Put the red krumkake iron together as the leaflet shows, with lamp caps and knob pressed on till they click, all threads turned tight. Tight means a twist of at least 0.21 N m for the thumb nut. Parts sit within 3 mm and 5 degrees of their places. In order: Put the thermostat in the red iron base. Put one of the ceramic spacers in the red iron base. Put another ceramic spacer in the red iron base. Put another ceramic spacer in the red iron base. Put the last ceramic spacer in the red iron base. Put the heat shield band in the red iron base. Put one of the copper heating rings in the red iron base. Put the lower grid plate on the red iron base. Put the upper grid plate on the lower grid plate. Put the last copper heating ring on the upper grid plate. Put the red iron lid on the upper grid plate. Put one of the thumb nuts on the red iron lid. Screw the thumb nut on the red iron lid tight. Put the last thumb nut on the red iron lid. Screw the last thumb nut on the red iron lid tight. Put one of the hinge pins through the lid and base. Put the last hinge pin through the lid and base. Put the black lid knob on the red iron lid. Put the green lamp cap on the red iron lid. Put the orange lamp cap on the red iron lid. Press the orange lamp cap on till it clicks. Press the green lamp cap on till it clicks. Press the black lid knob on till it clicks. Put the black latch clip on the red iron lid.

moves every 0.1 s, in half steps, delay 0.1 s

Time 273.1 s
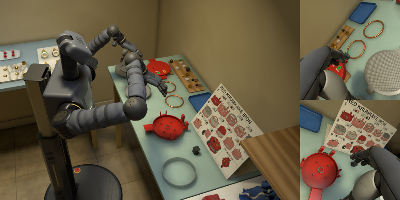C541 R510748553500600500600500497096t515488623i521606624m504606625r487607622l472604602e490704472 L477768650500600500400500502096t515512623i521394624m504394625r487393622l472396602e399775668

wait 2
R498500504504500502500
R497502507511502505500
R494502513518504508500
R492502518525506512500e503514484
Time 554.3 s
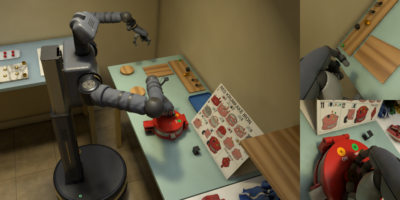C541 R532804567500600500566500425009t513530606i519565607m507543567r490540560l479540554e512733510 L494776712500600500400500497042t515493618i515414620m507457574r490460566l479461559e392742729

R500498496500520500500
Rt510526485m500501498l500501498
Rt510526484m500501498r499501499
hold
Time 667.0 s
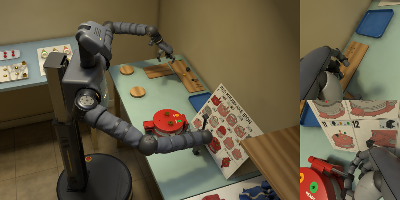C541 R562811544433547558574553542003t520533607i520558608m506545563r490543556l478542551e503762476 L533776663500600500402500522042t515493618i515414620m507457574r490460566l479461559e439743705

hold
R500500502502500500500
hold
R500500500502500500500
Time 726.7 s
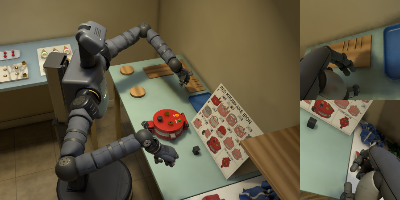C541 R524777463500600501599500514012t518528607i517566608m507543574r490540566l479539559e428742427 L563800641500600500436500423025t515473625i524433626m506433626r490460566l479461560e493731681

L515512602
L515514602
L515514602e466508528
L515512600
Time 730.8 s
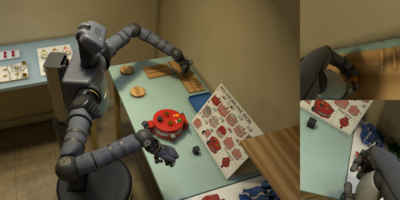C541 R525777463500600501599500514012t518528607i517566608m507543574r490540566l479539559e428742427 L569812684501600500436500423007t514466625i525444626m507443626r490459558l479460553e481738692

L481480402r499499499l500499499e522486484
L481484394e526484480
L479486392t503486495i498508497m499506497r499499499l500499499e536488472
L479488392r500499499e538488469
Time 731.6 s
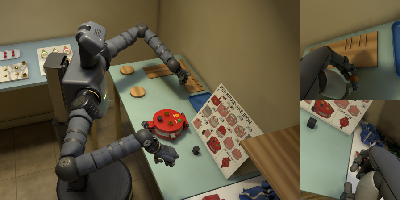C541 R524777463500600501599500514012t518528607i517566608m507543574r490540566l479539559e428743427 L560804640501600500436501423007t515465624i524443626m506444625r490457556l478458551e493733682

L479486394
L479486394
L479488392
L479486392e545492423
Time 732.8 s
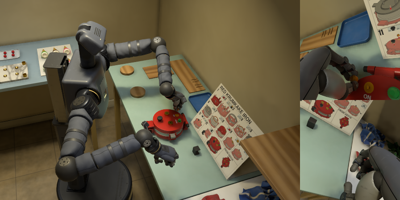C541 R524777463500600501599500514012t518528607i517566608m507543574r490540566l479539559e428742427 L547795572500600500436501423006t515465624i525443626m506444625r490457556l478458551e517727631

L494496472t503485495i497511496
L498498492
L500500500
hold
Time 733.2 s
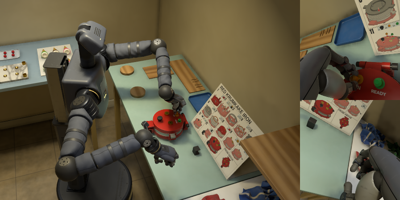C541 R524777463500600501599500514012t518528607i517566608m507543574r490540566l479539559e428742427 L546795567500600499436500423006t514465624i525444626m506444625r490457556l478458551e517726624

hold
L502502500
L504506500
L506510500
L504510500
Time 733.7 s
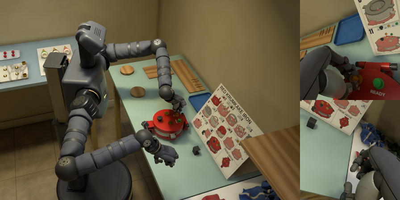C541 R524777463500600501599500514012t518528607i517566608m507543574r490540566l479539559e428742427 L546795567500600499436500423006t514465624i525444626m506444625r490457556l478458551e517727624

L500508500
L500508500
L500508502
L500510502i496512495
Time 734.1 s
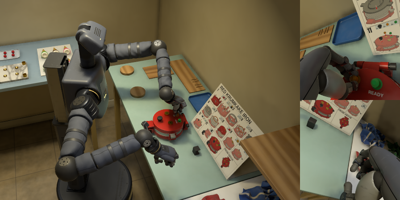C541 R524777463500600501599500514012t518528607i517566608m507543574r490540566l479539559e428742427 L547798567500600500436500423006t514465624i525444626m506444625r490457556l478458551e517728624

L500510500
hold
hold
Lt504486495i498510496m500504498
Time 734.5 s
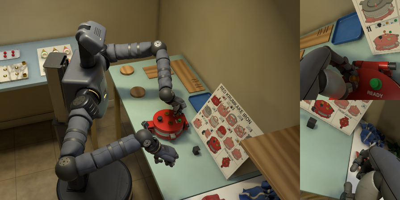C541 R524777463500600501599500514012t518528607i517566608m507543574r490540566l479539559e428742427 L547799567500600499436500423006t514465624i524444626m506444625r490457556l478458551e517729623

Lt502494498i499505498m500502499
Lt500501500i500499500m500499500
Lt500502500i500498500m500498500
Lt500503500i499497500m500497500
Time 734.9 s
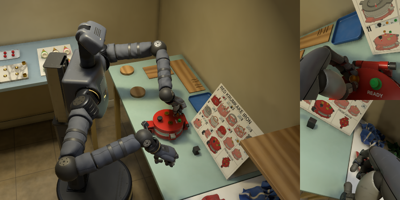C541 R524777463500600501599500514012t518528607i517566608m507543574r490540566l479539559e428742427 L547799567500600499436500423010t514467624i524442626m505443625r490457556l478458551e517729623

Lt500504500i499496500m500496500
Lt500503500
Lt500501500m500497500
Li500498500m500499500
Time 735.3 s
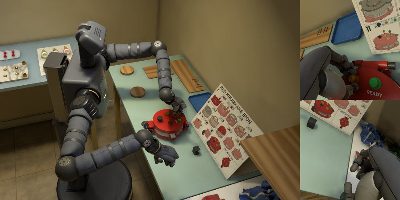C541 R524777463500600501599500514012t518528607i517566608m507543574r490540566l479539559e428742427 L547799566500600499436500424016t514470624i523439626m506438625r490457556l478458551e518729623

L500494502
L500484502
L500480500i500498500r500501502l500501501
L500482500t501499500i500499499r500500504l500500503
L500488500i500500499r500501504l500501503
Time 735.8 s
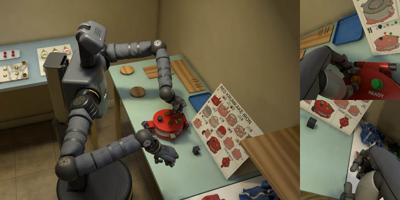C541 R524777463500600501599500514012t518528607i517566608m507543574r490540566l479539559e428742427 L547796567500600499436500423017t514470624i523437626m506438625r490457556l478458551e517728624

Li500501500m501499500r500503504l501502506
Lr500503504
Lr500502504l500500503
Lr500500502l500500501
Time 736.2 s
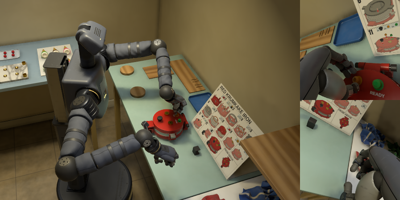C541 R524777463500600501599500514012t518528607i517566608m507543574r490540566l479539559e428742427 L547795567500600499436500423016t515469624i523437626m506438625r490460562l479461557e517727624

Lt508497500i501493501m500498501r500500501
Lt532483495i503468500m500485505r500503509l500500502
Lt547466482i504441489m500456504r498486542l499500519
Lt543450466i502436477m499426487r494438555l491473544
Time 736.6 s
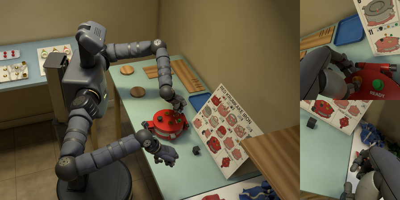C541 R524777463500600501599500514012t518528607i517566608m507543574r490540566l479539559e428742427 L547795567500600499436500423020t525465624i525428627m507433627r490461566l478461559e517727624

Lt516445457i500453474m498431476r493402530l481428533
Lt495458465i499476481r494408493l483421509
Lt492479481i500490491r497449476l486446487
Lt493493495i498502503m499499499r499485487l496482488
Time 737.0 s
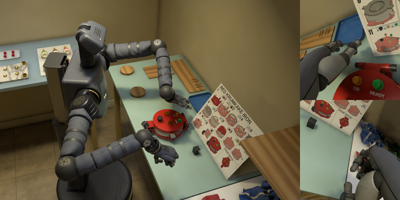C541 R524777463500600501599500514012t518528607i517566608m507543574r490540566l479539559e428742427 L547795567500600499436500423032t566405581i526362602m505355610r483373613l462400601e517727624

Lt497509507i492528521m499527516r501510507l499500500
Lt491523513i490562529m499579512r503554520l503524513
Lt481537511i494581519m501595479r506592496l513565505
Lt469545500i498565505m502572452r507585457l517573477
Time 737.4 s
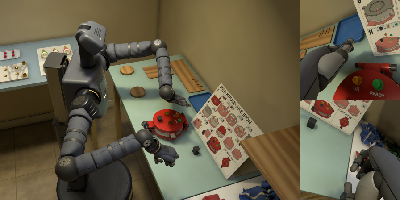C541 R524777463500600501599500514012t518528607i517566608m507543574r490540566l479539559e428742427 L547795567500600499436500423007t556407584i519386620m504384624r483375612l460388595e517727624

Lt473535494m502530455r505548451l513552457
Lt482522494i500510498r502512470l508518467
Lt491509496i500502499
Lt497502498i500503499r500500495l501500495
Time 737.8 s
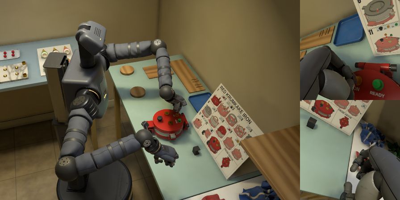C541 R524777463500600501599500514012t518528607i517566608m507543574r490540566l479539559e428742427 L547795567500600499436500423000t526453584i517448626m506456576r490460571l477462565e517727624

L500486500500502500500t498502498i500504499
L500468500502504498500
L498466502502510494500
L496478500504518488500
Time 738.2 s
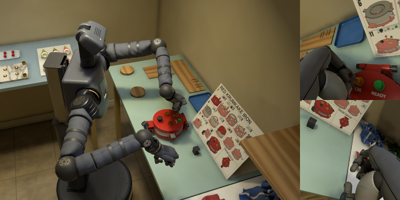C541 R524777463500600501599500514012t518528607i517566608m507543574r490540566l479539559e428742427 L547791567501600500434501425000t522456580i517452625m506457574r490460567l478462560e517724625

L496490500506524484500e494476506
L496498500506528482500
L496500502506528482500
L494500502506528482500
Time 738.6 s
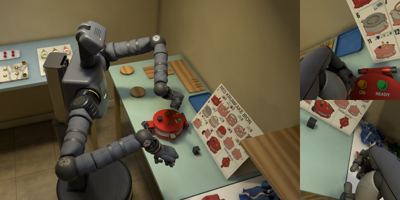C541 R524777463500600501599500514012t518528607i517566608m507543574r490540566l479539559e428742427 L546789567512599503424511436000t522456580i517453624m506457574r490460567l478462560e516721626

L494500502508528482500
L496500502508528482500
L496504502506526484500
L496510502504524486500
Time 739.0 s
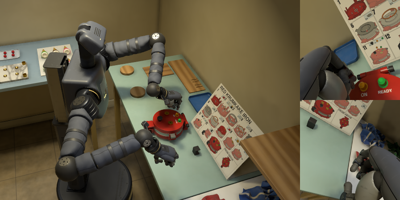C541 R524777463500600501599500514012t518528607i517566608m507543574r490540566l479539559e428742427 L546789567526597504414525455000t522456580i517453624m506457574r490460567l478462560e515718628

L498518502504516490500
L500526502502508494500e502508492
L500524500
hold
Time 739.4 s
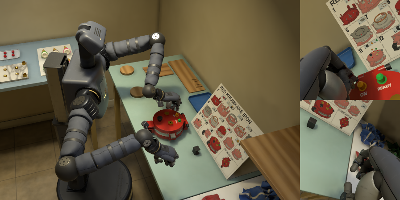C541 R524777463500600501599500514012t518528607i517566608m507543574r490540566l479539559e428742427 L546793567534594503412533467000t522456580i517453624m506457574r490460567l478462560e515720628

hold
hold
hold
hold
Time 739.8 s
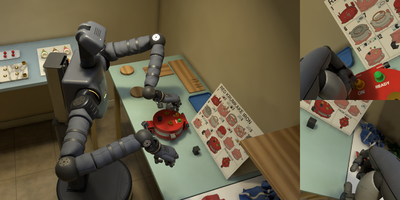C541 R524777463500600501599500514012t518528607i517566608m507543574r490540566l479539559e428742427 L546794567534594503412533467000t522456580i517453624m506457574r490460567l478462560e515720628

L500504500
L500510502
L500514502500498500500
L500514500
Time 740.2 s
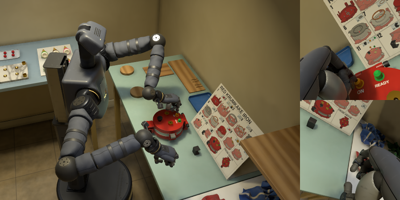C541 R524777463500600501599500514012t518528607i517566608m507543574r490540566l479539559e428742427 L546796568534594503412533466000t522456580i517453624m506457574r490460567l478462560e516721628

L500514500
L500516500
L500520500
L500526500
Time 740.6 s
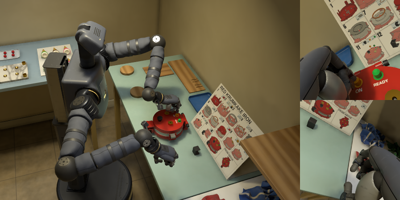C541 R524776463500600501599500514012t518528607i517566608m507543574r490540566l479539559e428742427 L546796567535594503413534465000t522456580i517452625m506457574r490460567l478462560e516722627

L500530502
L500534502
L500536502
hold
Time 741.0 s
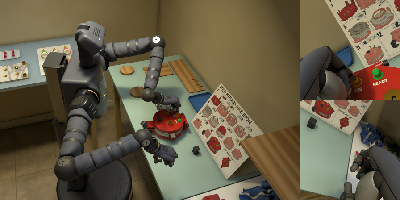C541 R524776463500600501599500514012t518528607i517566608m507543574r490540566l479539559e428742427 L546797567536593503413535465000t522456580i517451625m506457574r490460567l478462560e516723627

hold
L502516502
L502498500500502506500i500503499
L506472492500504504500i501503499e494474506
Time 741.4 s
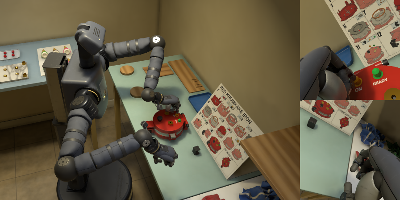C541 R524777463500600501599500514012t518528607i517566608m507543574r490540566l479539559e428742427 L546797567535594503412534466000t522456580i517451625m506457574r490460567l478462560e516723627

L506448478500508502500
L507456458500514500500
L509484444500518500500
L511508454500514500500
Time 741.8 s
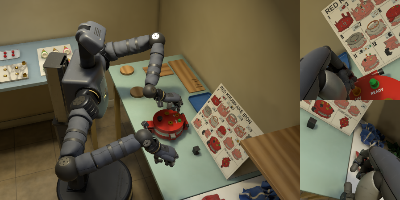C541 R524776463500600501599500514012t518528607i517566608m507543574r490540566l479539559e428742427 L547789561534594500410533473000t522456580i518455624m506457574r490460567l478462560e515718627

L508518474500508500500
hold
L498504500
L498500502
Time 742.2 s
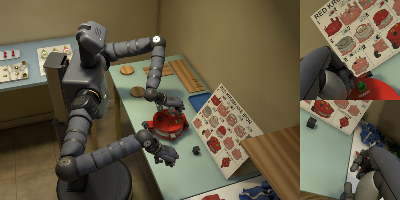C541 R525777463500600501599500514012t518528607i517566608m507543574r490540566l479539559e428742427 L549791556534594499408533477000t521456580i518455624m506457574r490460567l478462560e516720623

Le498494498
hold
hold
hold
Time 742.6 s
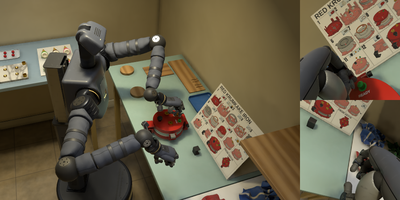C541 R524777463500600501599500514012t518528607i517566608m507543574r490540566l479539559e428742427 L549792556534594499408533477000t521456580i518455624m506457574r490460567l478462560e515719623

L500506500500502500500
L502512500
L502514500
L502514500
L500514500
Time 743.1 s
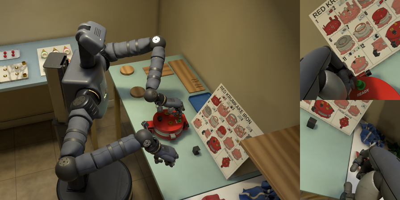C541 R524777463500600501599500514012t518528607i517566608m507543574r490540566l479539559e428742427 L549793556534594499408533478000t521456580i518455624m506457574r490460567l478462560e516721623

L498512500
L500514500
L500514502
L500518502i499498501
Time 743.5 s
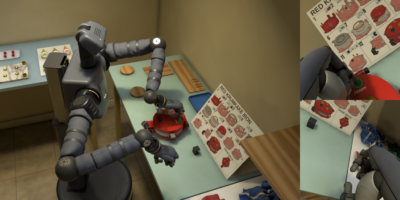C541 R524777463500600501599500514012t518528607i517566608m507543574r490540566l479539559e428742427 L549796556535594498408533478000t521456580i518455624m506457574r490460567l478462560e516723622

L500524502
L500528502i499498501
L502532502i499498501
L502534502
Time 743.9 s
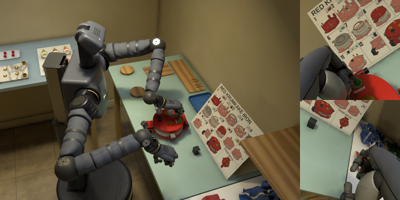C541 R524776463500600501599500514012t518528607i517566608m507543574r490540566l479539559e428742427 L548796555536593498409535478000t522456580i517452625m506457574r490460567l478462560e516723622

hold
hold
Li500501500
hold
